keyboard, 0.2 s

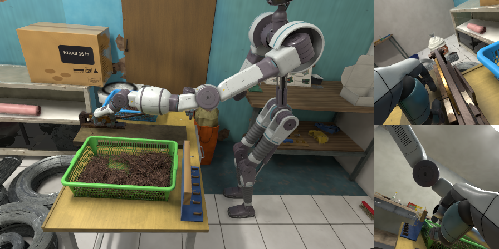R 72 669 1192, 3 52 -86, -14 -85 -52, 18, tips 21 35 153, 30 66 152, 6 81 154. L -422 763 1148, -6 99 12, 99 5 9, 12, tips 24 -35 133, 26 -81 136, 9 -54 93. Base. Camera 816, 4 53 85, 100 -8 0

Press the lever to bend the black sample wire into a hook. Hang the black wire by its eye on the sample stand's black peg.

R> r2 z6 index 0 12 2
